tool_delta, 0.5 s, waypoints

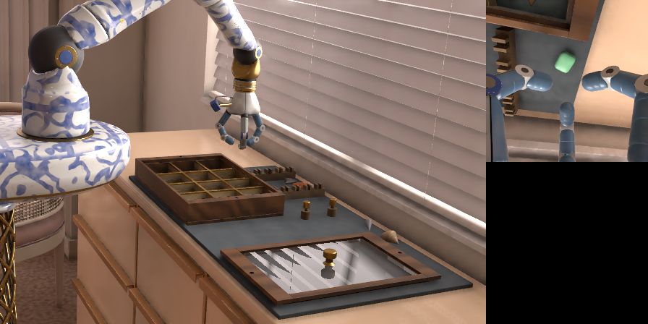R 30 536 2025, 0 100 0, -11 0 99, 36, tips 0 -26 133, 23 13 132, -22 13 133. Base. Camera 614, 2 27 96, 100 -7 0

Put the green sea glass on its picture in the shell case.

R501499572500500499501t500500500i500500500m500500500 B500500500
